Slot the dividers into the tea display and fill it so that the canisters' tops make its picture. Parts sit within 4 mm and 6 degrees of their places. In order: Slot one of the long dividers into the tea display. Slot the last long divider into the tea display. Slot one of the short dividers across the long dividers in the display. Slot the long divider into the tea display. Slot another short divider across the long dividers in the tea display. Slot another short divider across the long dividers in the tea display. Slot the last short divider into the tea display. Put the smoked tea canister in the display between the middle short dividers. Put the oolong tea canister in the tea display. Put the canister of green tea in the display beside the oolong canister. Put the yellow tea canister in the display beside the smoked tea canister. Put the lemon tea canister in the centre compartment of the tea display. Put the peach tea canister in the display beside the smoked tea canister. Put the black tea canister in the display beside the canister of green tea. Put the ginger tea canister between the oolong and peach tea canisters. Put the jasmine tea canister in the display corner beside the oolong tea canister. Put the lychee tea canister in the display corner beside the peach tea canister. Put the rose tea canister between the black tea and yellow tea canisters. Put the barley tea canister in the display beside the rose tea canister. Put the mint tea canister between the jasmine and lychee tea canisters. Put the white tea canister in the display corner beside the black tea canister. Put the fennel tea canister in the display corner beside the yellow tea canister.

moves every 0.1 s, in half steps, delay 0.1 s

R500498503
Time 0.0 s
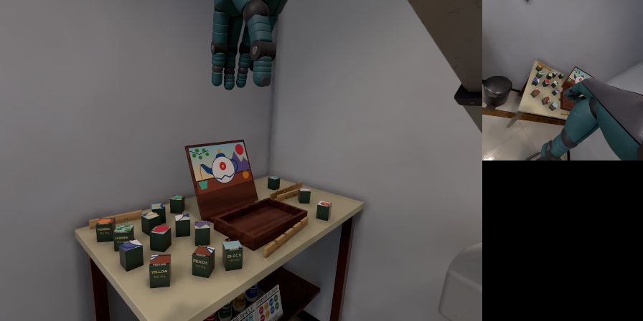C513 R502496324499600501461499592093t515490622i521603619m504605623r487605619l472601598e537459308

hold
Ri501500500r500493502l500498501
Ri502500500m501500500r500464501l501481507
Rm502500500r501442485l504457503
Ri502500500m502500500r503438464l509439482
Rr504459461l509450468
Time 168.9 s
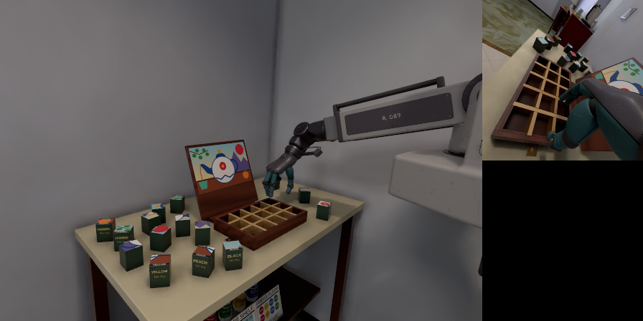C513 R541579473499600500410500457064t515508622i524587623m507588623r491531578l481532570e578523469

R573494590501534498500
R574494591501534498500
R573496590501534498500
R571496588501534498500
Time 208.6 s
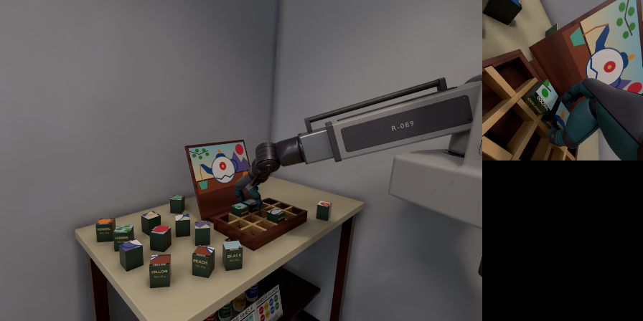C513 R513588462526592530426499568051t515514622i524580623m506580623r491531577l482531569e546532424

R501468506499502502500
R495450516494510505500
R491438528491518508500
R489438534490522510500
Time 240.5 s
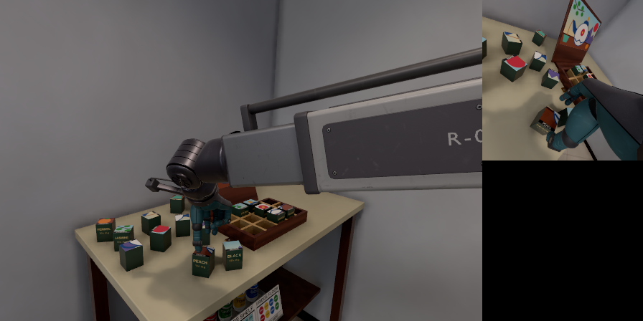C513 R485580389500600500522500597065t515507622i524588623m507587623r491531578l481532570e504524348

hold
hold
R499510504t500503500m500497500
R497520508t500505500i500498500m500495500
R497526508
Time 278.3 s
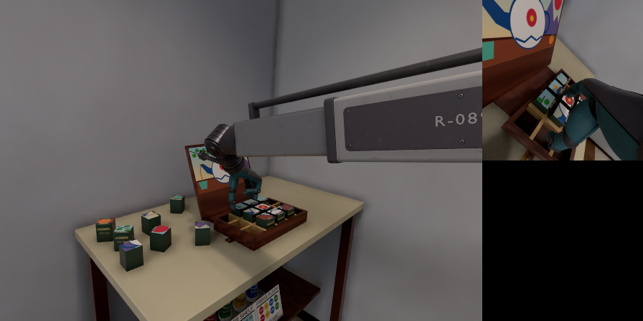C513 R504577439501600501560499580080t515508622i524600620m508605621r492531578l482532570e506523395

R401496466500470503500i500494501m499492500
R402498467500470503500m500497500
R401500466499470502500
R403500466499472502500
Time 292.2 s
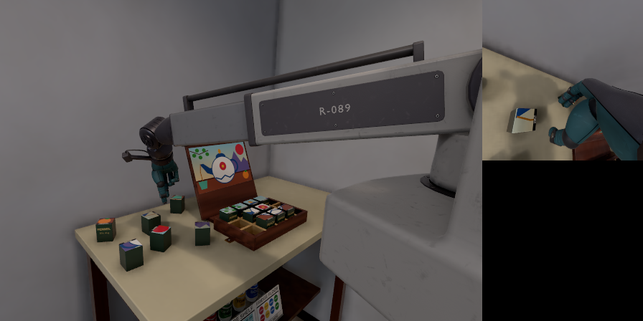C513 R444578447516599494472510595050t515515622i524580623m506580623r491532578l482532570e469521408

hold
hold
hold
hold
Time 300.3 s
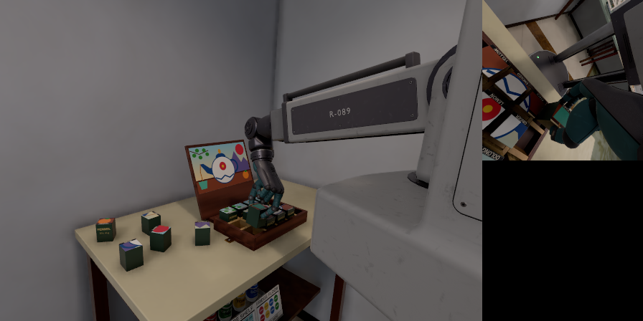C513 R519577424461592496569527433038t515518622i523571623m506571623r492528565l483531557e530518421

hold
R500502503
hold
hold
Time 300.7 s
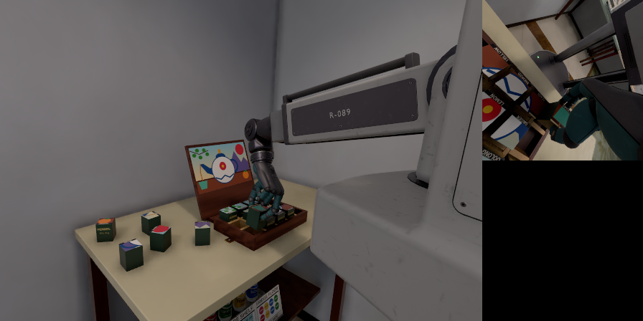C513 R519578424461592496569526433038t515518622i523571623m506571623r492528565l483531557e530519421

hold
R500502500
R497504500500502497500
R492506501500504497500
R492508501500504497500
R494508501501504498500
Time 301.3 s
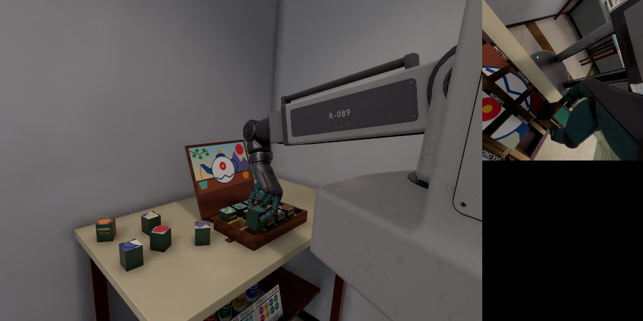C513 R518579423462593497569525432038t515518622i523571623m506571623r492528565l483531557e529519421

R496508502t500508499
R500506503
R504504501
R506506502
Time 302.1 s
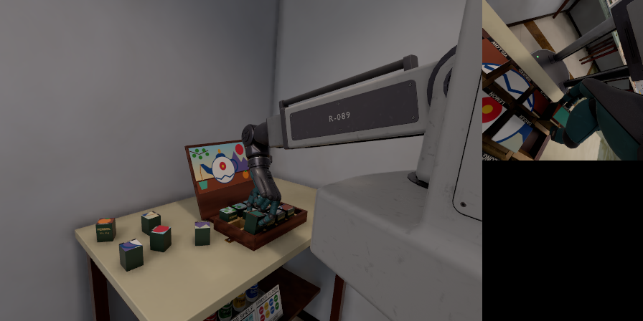C513 R518583423463593498568525431039t514517622i523571623m506571623r492528565l483531557e528522421

R493510502500500487500
R496510502500500487500
R496510502500500490500
R496510502502500491500
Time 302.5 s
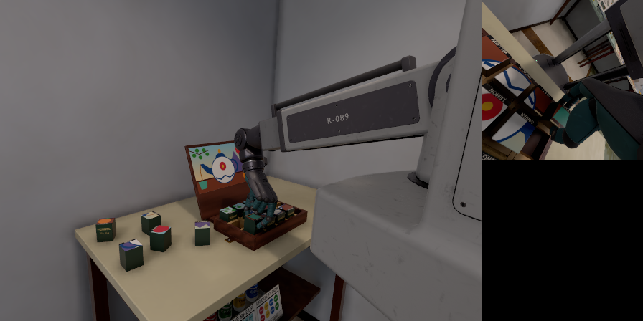C513 R517585423471596498569519431039t514517622i523571623m506571623r492528565l483531557e523525421

R499510502
R500510503
R500512503
R500510503
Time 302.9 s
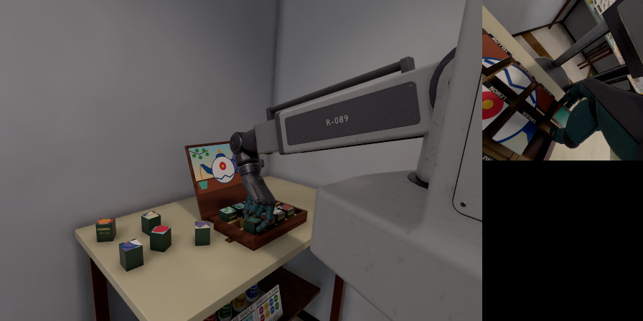C513 R516587423475597498570517431039t514517622i523571623m506571623r492528565l483531557e521527421

hold
R500500503
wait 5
Rt501506499i500496499m500497499
Rt500502500i500499500m500499500r500500499
Rt500499500i500501500m500501500r500500501
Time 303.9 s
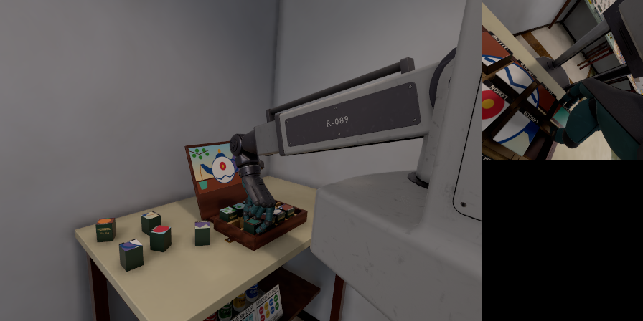C513 R516588424475597498570517431039t514517622i523571623m506571623r492528565l483531557e521528421

Rr499500500
R502500501t500499500i500501500m500501500r500500499
Rt500499500i500502500m500501500r500500499
Rt500497500i500504500m500503500
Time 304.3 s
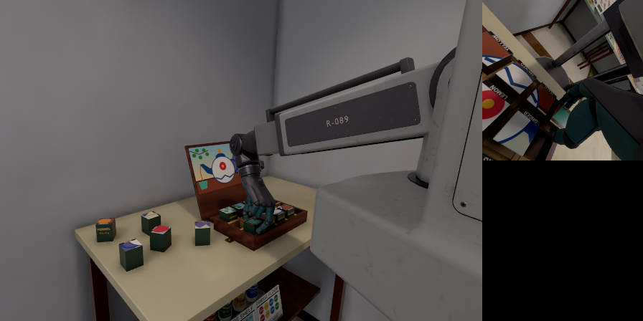C513 R516588424475597498570517431042t514515622i523572623m506572623r492528566l483530557e521528421

Rt500494500i500510500m500508500r500500503l500500502
Rt501492500i500516500m500512500r500501506l500500505
Rt501492500i500519499m500512500l500501510
Rt500496500i501511500r500500505l499501507
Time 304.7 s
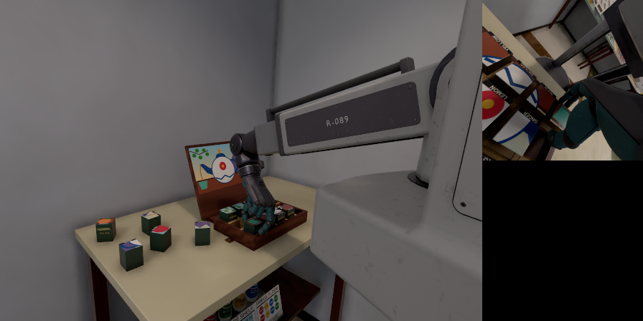C513 R516588423475597498570517431059t515509622i523584623m506582623r492529570l483530560e521527421

Rt500499500i501501500r499501503l500501504
Rt500501500r499501503l500501502
R500498503498500499500i500496501r500501503l500501502
Rr500501503l500501502
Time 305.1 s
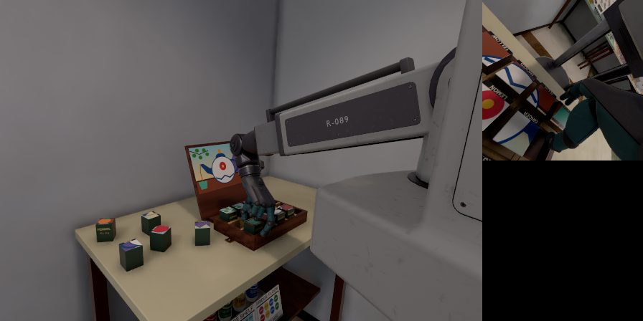C513 R516588423475597498570517431066t515507622i524589623m506587623r491530575l482531566e521528421

R502496501r500501503l500501502
R502492501l500501504
R502480501
R499470502
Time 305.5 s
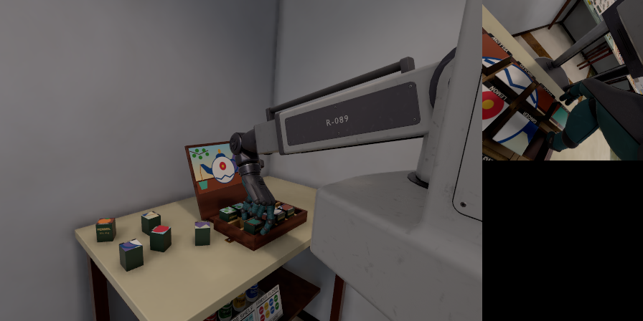C513 R516587424475597498570516431065t515507622i524587623m506587623r491531578l482533569e520527422

R493456500500496500500l500500501
R481448496500488500500
R462460487500478497500
R446476479501468496500
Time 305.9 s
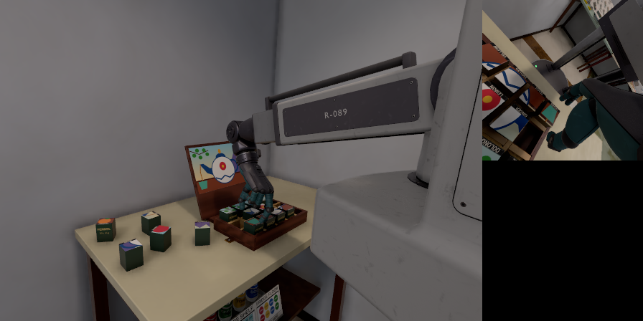C513 R514578423476597497574516435065t515507622i524587623m506587623r491531579l482533570e519520421

R435488477502464494500
R435494477502462494500
R435498477502462494500
R437498478501464496500
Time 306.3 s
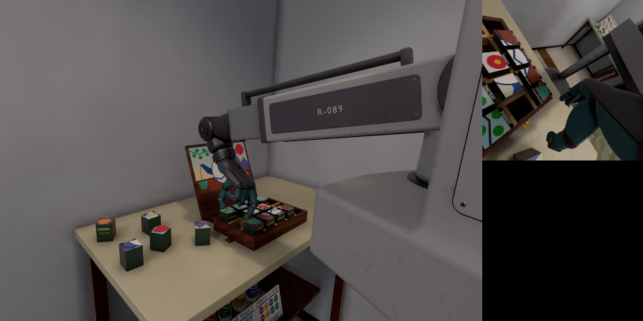C513 R500575417482598493589513457065t515507622i524587623m506587623r491531579l482533570e503517414

R437498478501464496500
R435500477502464497500
R435502477504462495500
R436502475504462495500
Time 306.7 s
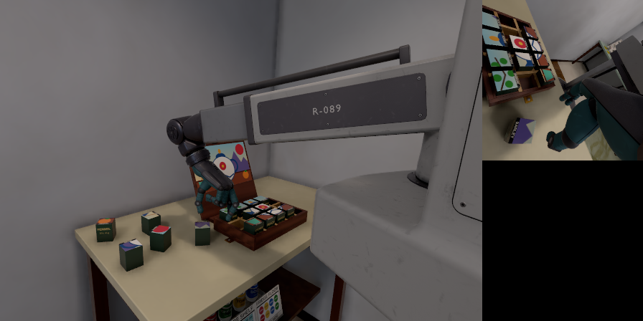C513 R487575412488599490598510482065t515507622i524587623m506587623r491531579l482533570e487518405

R436502475504464498500
R438502476504464498500
R437502478504464498500
R437502478504464498500
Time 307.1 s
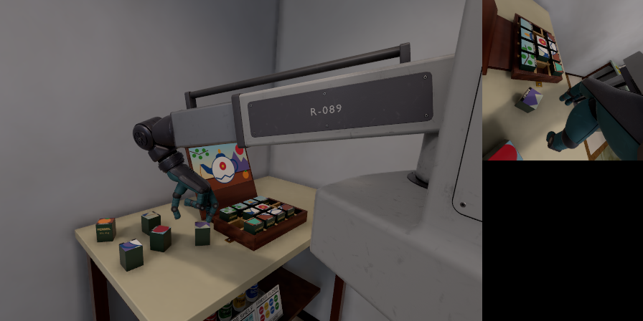C513 R473576407494599491599507509065t515507622i524587623m506587623r491531579l482533570e473519394

R438502476506464499500
R438502476506462499500
R436502475506462499500
R438504476506464499500
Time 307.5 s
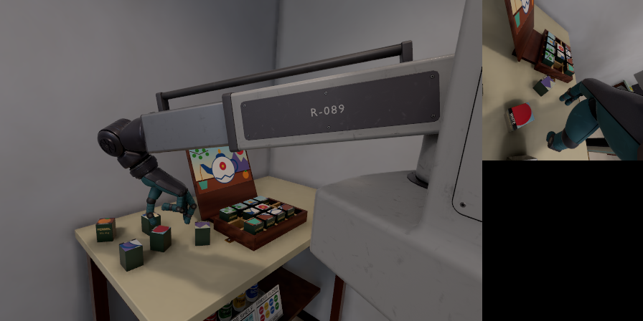C513 R460576401498600494593504536065t515507622i524587623m506587623r491531579l482533570e461520383

R438504476506464499500
R438504476504464501500
R446506479504468501500
R453508483504472501500
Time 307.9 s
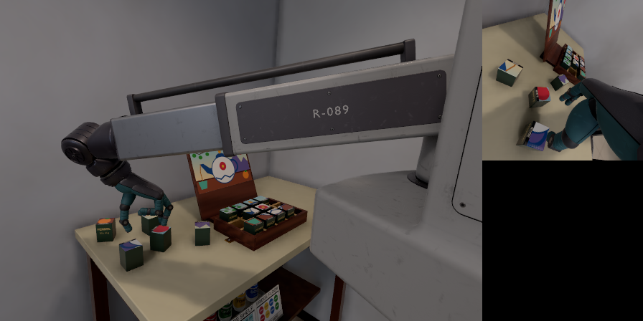C513 R447577396500600498581501559065t515507622i524587623m506587623r491531579l482533570e451522372

R468514489504480501500
R482518494502488501500
R492516497500494503500
R497508500
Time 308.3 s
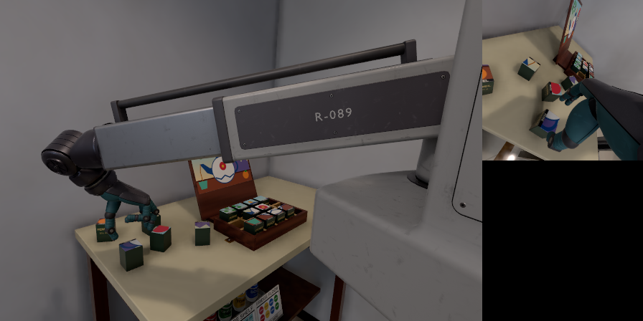C513 R440580393501600500572500569065t515507622i524587623m506587623r491531579l482533570e447525366

R500502503
hold
hold
R502510501t500504500m500497500
R502520501t500505500i500499500m500495500
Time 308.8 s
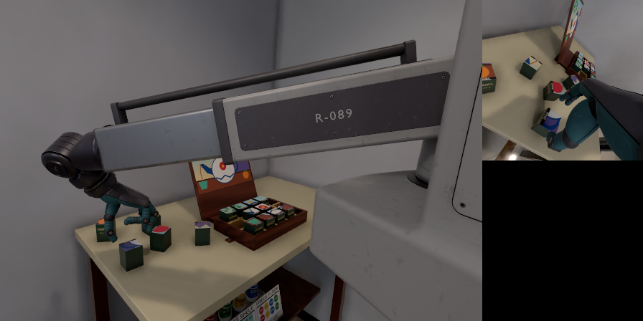C513 R440581393500600500572500569065t515507622i524587623m506587623r491531579l482533570e447526366

R500526503t500505500
R500528503i500498500m500495500
R500526503t500502500i500497500m500494500
R502522501
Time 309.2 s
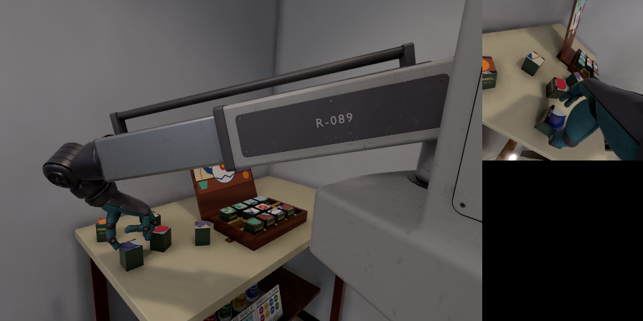C513 R440586393500600500572500569056t515512622i524585623m506581623r491531579l482533570e447530366

R502516501t500502500i500497500m500494500
R500512503t500502500i500498500m500494500
Rt500502500i500498500m500494500
Rt500503500i500498500m500494500
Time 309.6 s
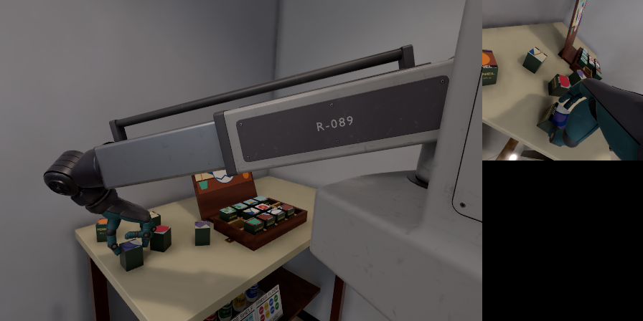C513 R440590393500600500572500569048t515515622i524582623m506574623r491531579l482533570e447533366

Rt500503500i500498500m500494500
Rt500503500i500498500m500494500
Rt500499500m500499500
Ri500498500m500500499
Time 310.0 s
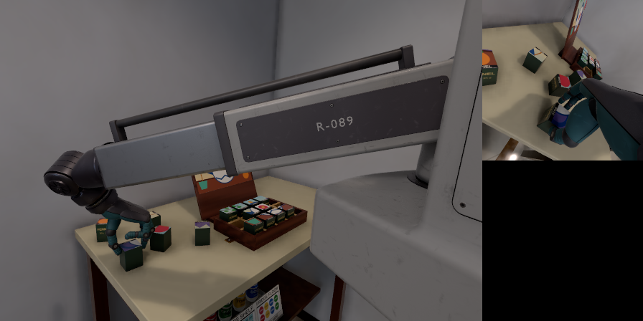C513 R440590393500600500572500569044t515516623i524580623m506569624r491531579l482533570e447533366

Ri500498500
hold
Ri500498500
Ri500495500
Ri500493500
Ri500492500
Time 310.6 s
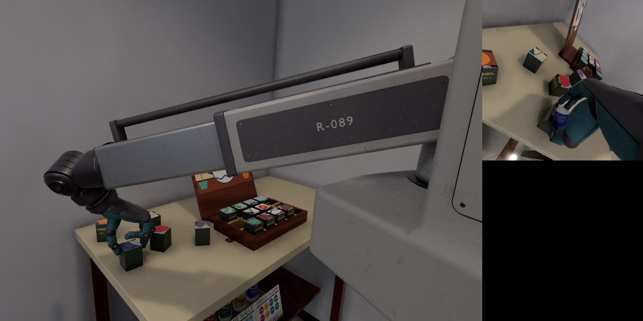C513 R440590393500600500572500569044t515515622i524576623m506570623r491531579l482533570e447533366

Ri500492500
Ri500492500
Rt500503500i500496500
Rt500509498i500497499m500497499r500500498l501500500
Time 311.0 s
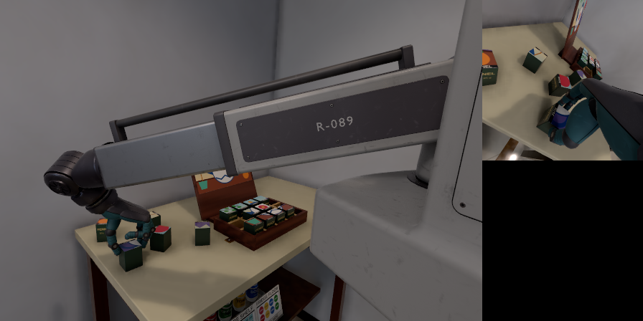C513 R440590393500600500572500569040t515514622i524568624m506570623r491531579l482533570e447533366

Rt501515498i499495499m500495499r500499496l501499497
Rt501516497i499493498m500494498l501499496
Rr500499496l502499496
R502498501i499491498m500493498r500499496l502499496
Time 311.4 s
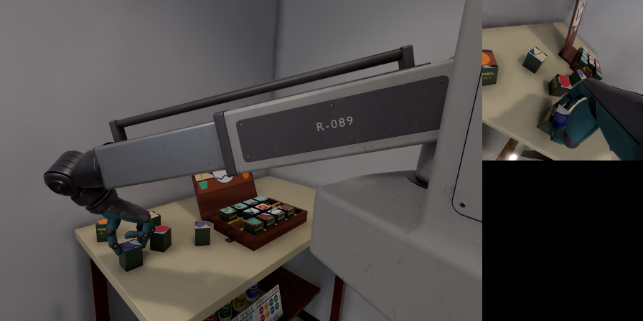C513 R440590393500600500572500569037t515516622i524568623m506569623r492531576l482532568e447533366

R502490501m500494499r500499496l501500496
R502480504500498500500t502513498r500499496l501499496
R506474509500490500500i499492499r500499496l501499496
R508472516500480500500t502512498r500499496l501500496
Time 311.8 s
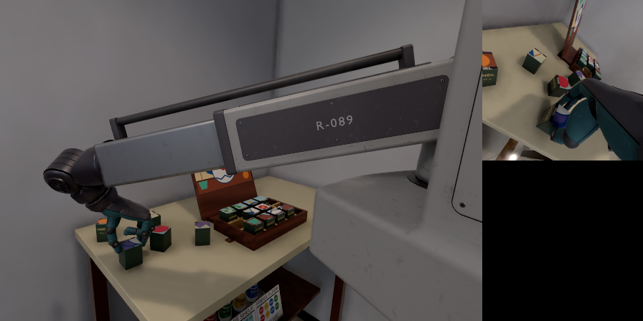C513 R440588393500600500572500569037t515516622i524568623m506569623r492529572l483531563e447532366

R512468521499472502500m500495498r500499496l500500497
R514464525499466502500r500499496
R517464528499462502500t501512498r500500496l500500498
R516466529499460502500r500500496
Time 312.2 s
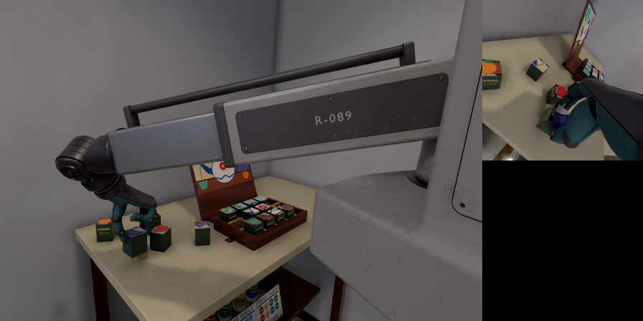C513 R442581397499600500558501582037t516516622i524568623m506568623r492528568l484530558e453526366

R516466529499460502500
R516466529499460502500
R517468528499460502500
R517468528498462503500
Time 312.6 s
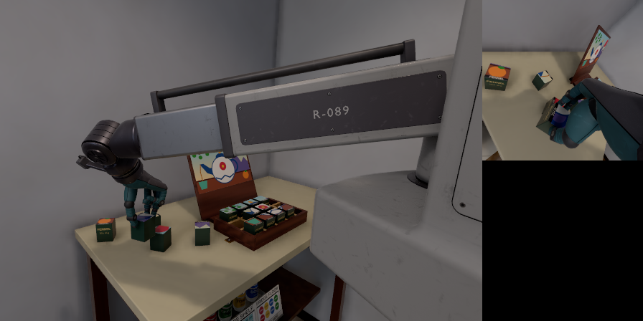C513 R445574403499600498532502595037t516516622i524568623m506569623r492528565l483531556e464519369

R516468529498462503500
R516468529499462502500
R519472529499462502500
R521474528497462500500
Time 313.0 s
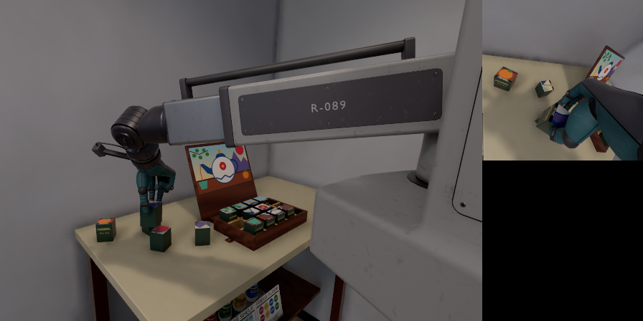C513 R449568408499600497504503600037t516516622i524568623m506569623r492528565l483531556e475513373

R524474528497462500500
R524476528499462502500
R529480529500460500500
R530484530498460499500
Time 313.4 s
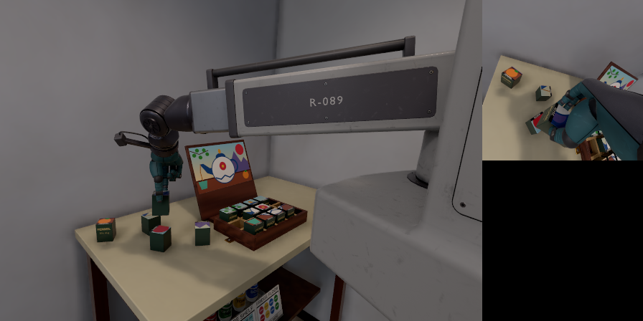C513 R453562414500600495476504597037t516516622i524568623m506569623r492528565l483531556e486508379

R532484531498460499500
R533486529499462502500
R537488530500462500500
R540490530498460499500
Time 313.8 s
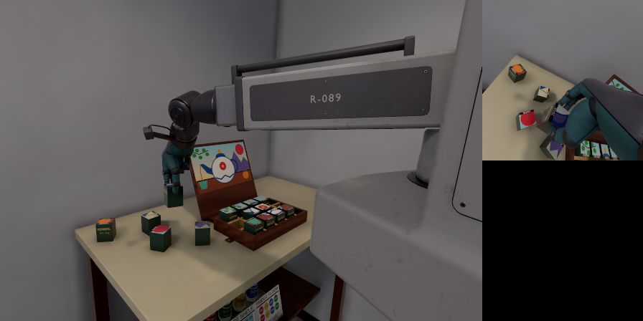C513 R460559419502600495450505586037t516516622i524568623m506569623r492528565l483531556e497506387

R540492530498460499500
R543492529500460500500
R545494531501460498500
R545496531501462498500
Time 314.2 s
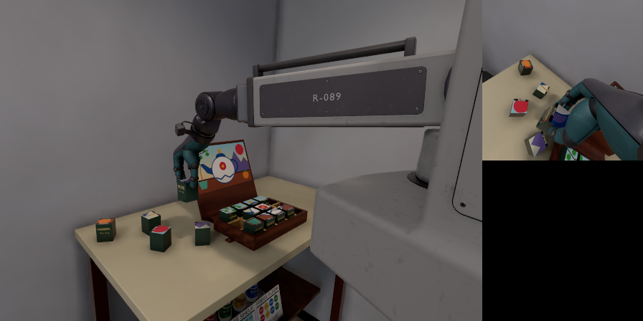C513 R468558425504600496427506569037t516516622i524568623m506569623r492528565l483531556e508504395

R547498530500462497500
R550500530501460498500
R550502530501460498500
R552504531501460498500
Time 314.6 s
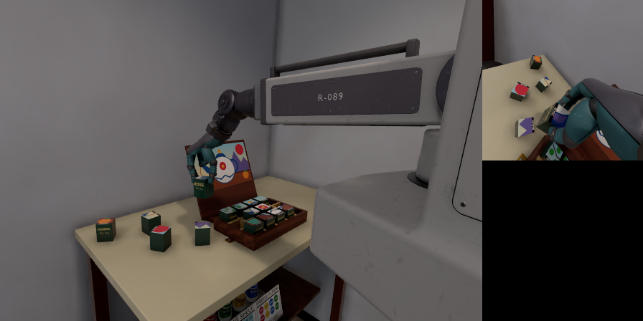C513 R478557431507600498411507546037t516516622i524568623m506569623r492528565l483531556e518504404

R555504531501460498500
R557506530501460498500
R559508531501462498500
R559508531501462498500
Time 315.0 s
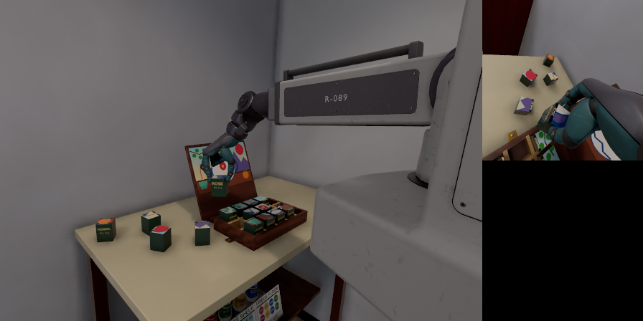C513 R489558437508600502402507519037t516516622i524568623m506569623r492528565l483531556e528504414

R559510531501460498500
R559510531503460500500
R561512533503460500500
R560512530503462500500
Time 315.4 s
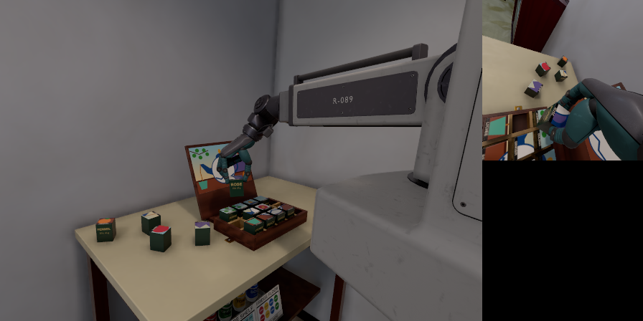C513 R502561443507600506401508491037t516516622i524568623m506569623r492528565l483531556e536506425

R561512533501462498500
R561512533501460498500
R559512531503460500500
R560514530503460500500
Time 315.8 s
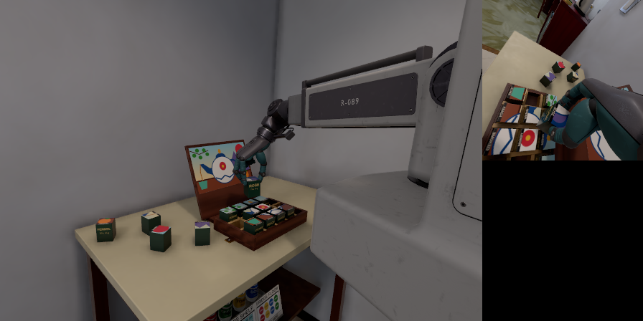C513 R514563450505599509407508464037t516516622i524568623m506569623r492528565l483531556e544508436

R562518531502462501500
R559520531502462501500
R553524529501464498500
R545530523501470498500
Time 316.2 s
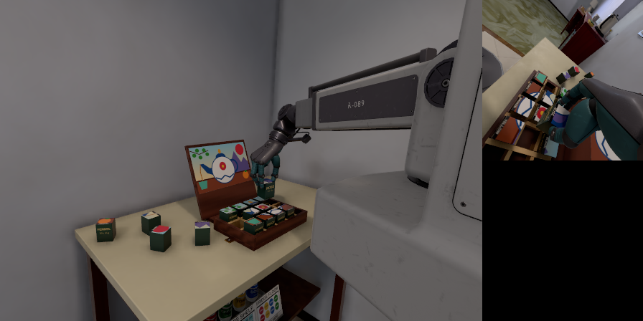C513 R526567456501599512421508439037t516516622i524568623m506569623r492528565l483531556e552512446

R526538515501484498500
R511542506501494498500
R502532501
R500516503500500500500
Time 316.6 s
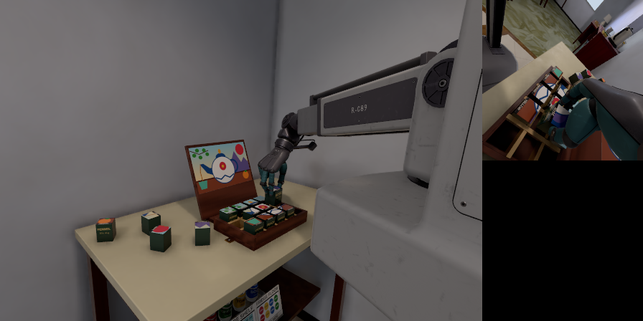C513 R533575459500599513431509429037t516516622i524568623m506569623r492528565l483531556e555518451

R500508503
hold
R500502500
hold
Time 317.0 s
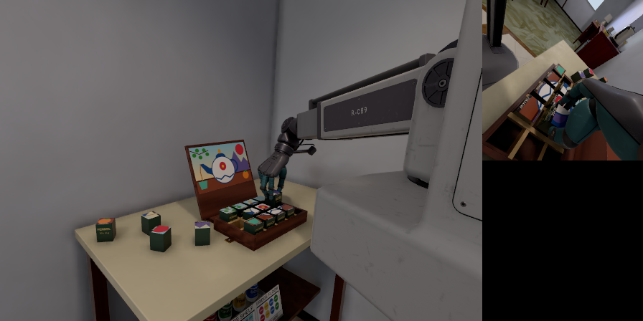C513 R533577459500599513431509429037t516516622i524568623m506569623r492528565l483531556e555520451

hold
hold
R502502501502500501500
R502506501503500502500t502512498r500501498
R504510501505502504500
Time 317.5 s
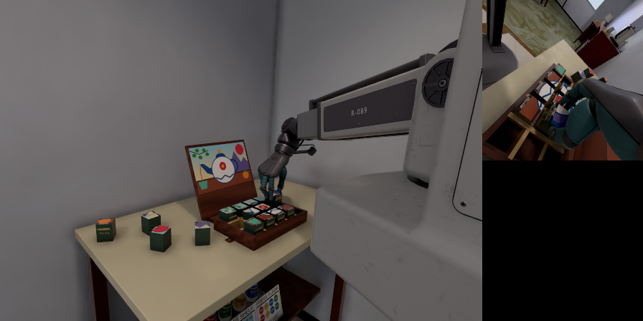C513 R533578459500599514431509429037t516516622i524568623m506569623r492528565l483531556e555520451

R503510502
R502508501
R500506500
R500506497
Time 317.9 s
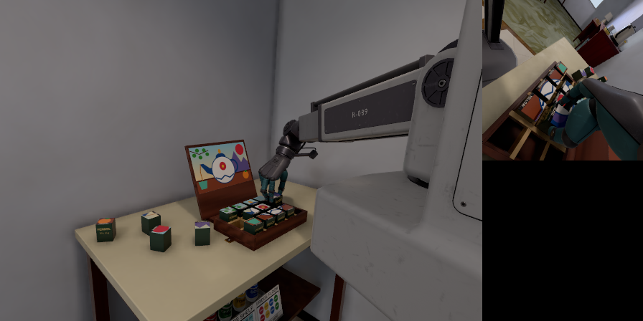C513 R533580459498599515430510430037t516516622i524568623m506568623r492529564l483531556e556522450

R500508497
R500510500499500502500
R501510506496500502500
R501508508493500500500
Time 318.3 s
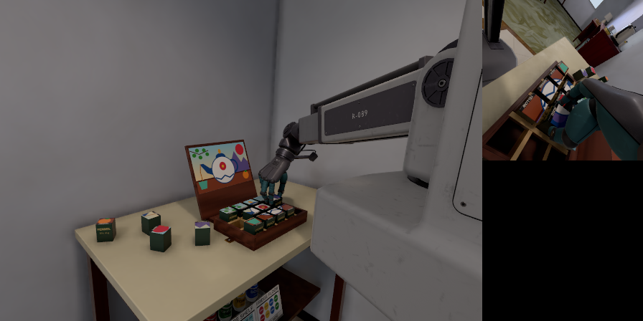C513 R533582459498599515430509429037t516516622i524568623m506568623r492529564l483531556e556523449

R500506510490500500500
R500508510488500499500
R503508510488500499500
R501508508488500499500
